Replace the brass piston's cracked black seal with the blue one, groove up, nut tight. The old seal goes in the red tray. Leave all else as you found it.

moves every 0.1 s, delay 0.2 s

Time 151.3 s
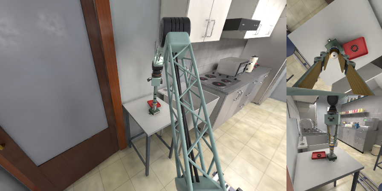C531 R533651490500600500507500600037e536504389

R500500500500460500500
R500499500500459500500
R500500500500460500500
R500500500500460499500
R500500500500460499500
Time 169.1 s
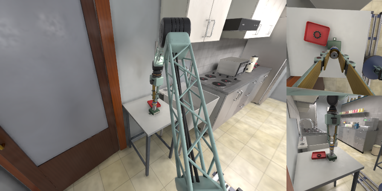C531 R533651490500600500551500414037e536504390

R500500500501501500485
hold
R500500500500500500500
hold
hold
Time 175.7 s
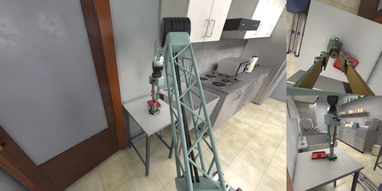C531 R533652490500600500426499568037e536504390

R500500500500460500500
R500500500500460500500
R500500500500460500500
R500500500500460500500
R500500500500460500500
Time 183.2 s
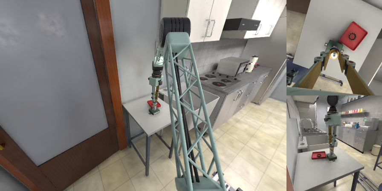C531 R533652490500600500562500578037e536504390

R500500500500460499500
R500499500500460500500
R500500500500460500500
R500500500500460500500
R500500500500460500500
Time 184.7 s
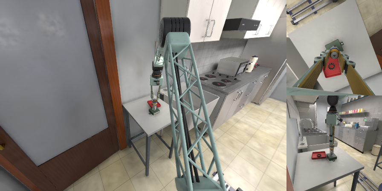C531 R533652490500600501400500495037e536504390

R500500500500460500500
R500500500500460499500
R500500500500461499500
R500500500500460500500
R500500500500460500500
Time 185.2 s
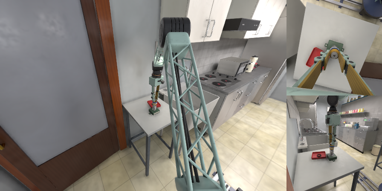C531 R533652490500600500431500428037e536504390

R500500500500460500500
R500500500500460500500
R500500500500460500500
R500500500500460500500
R500500500500460500500
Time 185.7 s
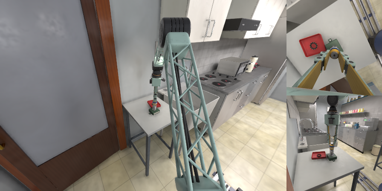C531 R533652490500600500499500400037e536504390

R500500500500460500500
R500500500500460500500
R500500500500464500500
R500500500500479500500
hold
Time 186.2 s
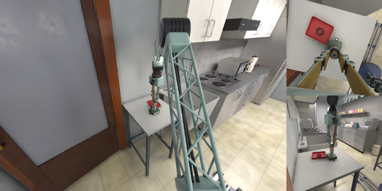C531 R533652490500600500568500427037e536504390

hold
R500500500500500500482
hold
hold
hold
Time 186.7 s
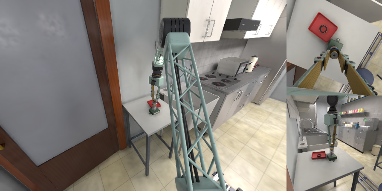C531 R533652490500600500577500436035e536504390

R500500500
hold
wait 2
R500500500500517500500
R500500500500535500500
R500500500500541500500
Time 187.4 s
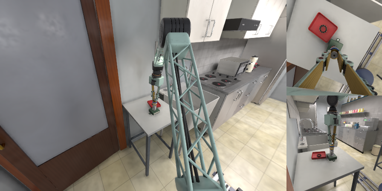C531 R533652490500600500575500433027e536504390

R500500500500540500500
R500500500500540500500
R500500500500541500500
R500500500500541500500
R500500500500540500500
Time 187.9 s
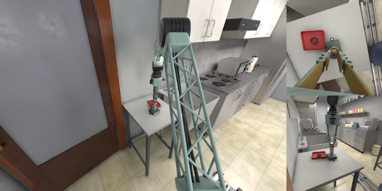C531 R533652490500600500508500400027e536504390

R500500500500540500500
R500500500500541500500
R500500500500541500500
R500500500500541500500
R500500500500540500500
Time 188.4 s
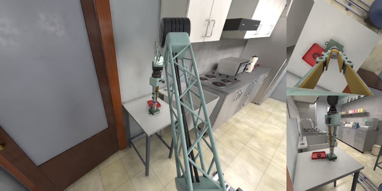C531 R533652490500600500436500423027e536504390

R500500500500541500500
R500500500500541500500
R500500500500540500500
R500500500500540500500
R500500500500541500500
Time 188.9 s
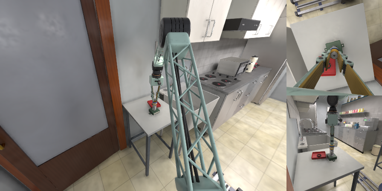C531 R533652490500600500401500490027e536504390

R500500500500541500500
R500500500500540500500
R500500500500540500500
R500500500500541500500
R500500500500541500500
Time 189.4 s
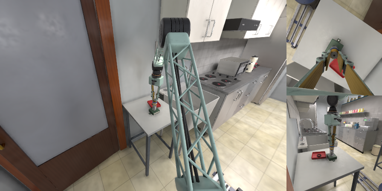C531 R533652490500600500421500562027e536504390

R500500500500540500500
R500500500500540500500
R500500500500541500500
R500500500501540500500
R500500500501538500500
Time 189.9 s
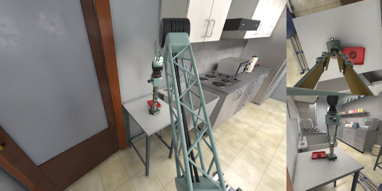C531 R533652490500600500486500599027e536505390

R500500500500536500500
R500500500500535500500
R500500500500534500500
R500500500500534500500
R500500500501535500500
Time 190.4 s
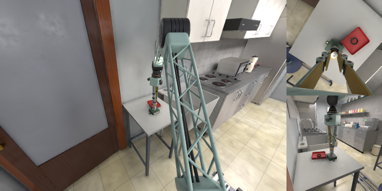C531 R533652490500600500553500585027e536505390

R500500500501536500500
R500500500500534500500
R500500500499521501500
R500499500500508501500
hold
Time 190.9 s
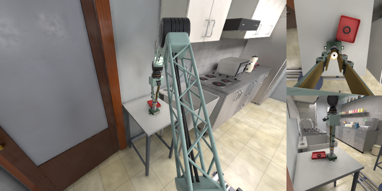C531 R533652490500600500592500539027e535504390

hold
hold
hold
R500498501
R500497501
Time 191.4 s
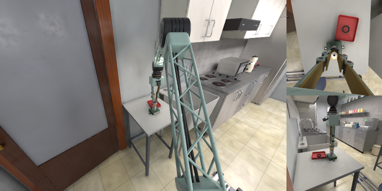C531 R533653490500600500593500536027e536504390

hold
hold
R500497501500500500518
hold
hold
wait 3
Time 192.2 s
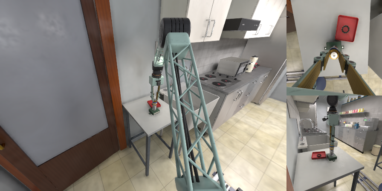C531 R533652490500600500593500536045e536504390

hold
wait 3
R500501499
hold
R500501500
hold
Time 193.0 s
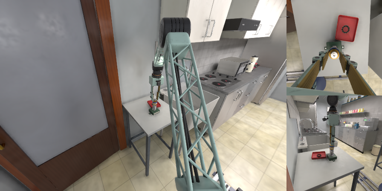C531 R533652490500600500593500536045e536504390

hold
R500500500500482500492
R500500500500465500500
R500500500500459500500
R500500500500459500500
R500500500500464500500
R500500500500479500500
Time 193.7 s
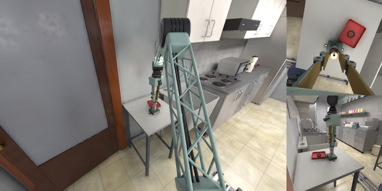C531 R533652490500600500571500571037e536504390

hold
hold
R500500500500501500482
hold
hold
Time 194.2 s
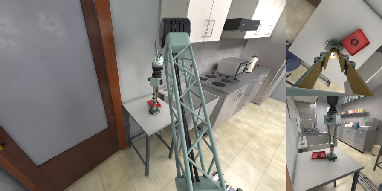C531 R533652490500600500543500590037e536505390

hold
hold
hold
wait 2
R500500500500514500500
R500500500500529500500
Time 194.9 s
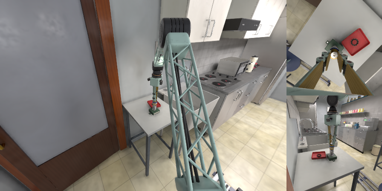C531 R533652490500600500543500590027e536505390

R500500500500536500500
R500500500500535500500
R500499500500534500500
R500499500500533500500
R500499500500522500500
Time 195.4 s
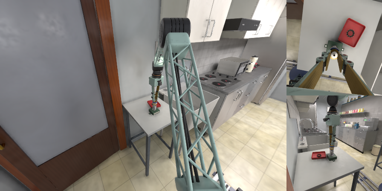C531 R533652490500600500583500556027e536505390

hold
hold
R500498500500500500490
R500498500500500500514
hold
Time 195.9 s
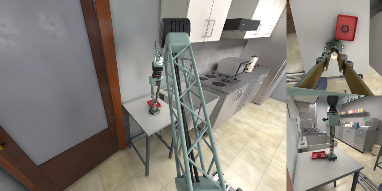C531 R533653490500600500594500533027e536505390

hold
hold
hold
hold
R500499500500500500519
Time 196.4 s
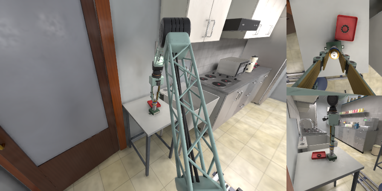C531 R533652490500600500594500533041e536504390

R500490500
R500479499
R500465497
R500456494
R501453486
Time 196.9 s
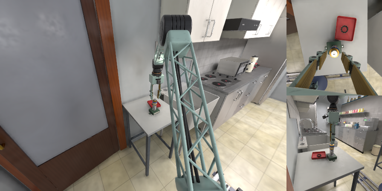C531 R533646489500600500594500533060e536502388

R501456478
R501462474
R501468474
R501477480
R501485487
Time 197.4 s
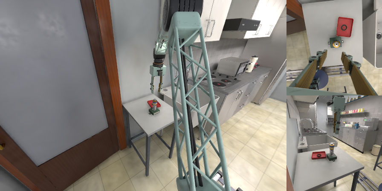C531 R533623480500600502594500533060e536488374

R500494494
hold
R500501501
hold
hold
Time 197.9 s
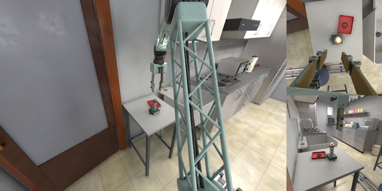C531 R533617475500600501594500533060e537482367

hold
hold
hold
hold
hold
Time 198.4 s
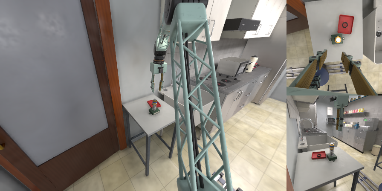C531 R533617475500600500594500533060e537482368

hold
hold
hold
hold
hold
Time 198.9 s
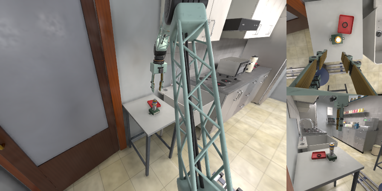C531 R533617475500600500594500533060e537482368

done
